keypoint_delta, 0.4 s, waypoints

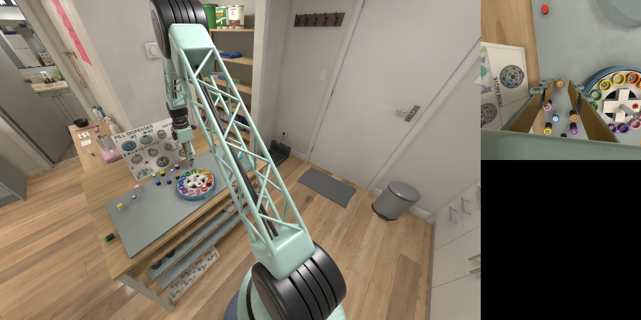R -336 664 824, 0 100 0, 58 0 -81, 42. Base. Camera 746, 0 63 77, 100 0 0

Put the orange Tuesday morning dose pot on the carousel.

R498525499500500500500499500 B500500500
